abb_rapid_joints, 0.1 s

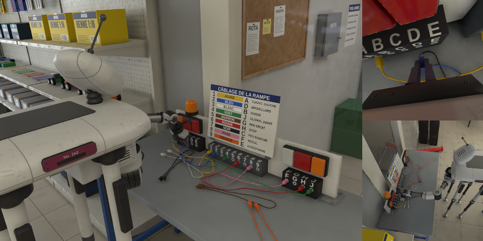R joints -71 104 104 82 -102 -53 -8, 840 303 49, 44 -1 -90, -3 -100 -1, 12. Torso joints 636. Base. Camera -255 -865 800, 63 69 -35, 72 -69 -6
MoveAbsJ [-70.9,103.6,104.0,82.3,-101.6,-52.9,-8.4], vmax, fine, tool0;
g_MoveTo 11.9;
Set_torso [636.0];
Set_base [0.0,0.0,0.0];

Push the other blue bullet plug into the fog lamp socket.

MoveAbsJ [-69.2,103.0,103.8,79.9,-101.7,-53.5,-7.7], vmax, fine, tool0;
g_MoveTo 0.0;
